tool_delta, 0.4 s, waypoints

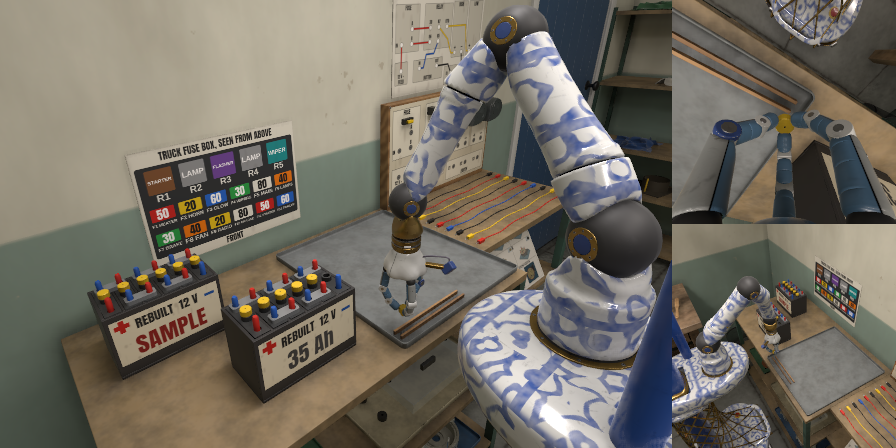R 126 581 752, 0 100 1, -77 0 -64, 17, tips 0 -16 146, 15 9 146, -14 8 146. Base. Camera 666, -2 45 90, 100 4 0

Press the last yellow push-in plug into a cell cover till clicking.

R446559373500500500486t500514493i483490490m517490490 B500500500
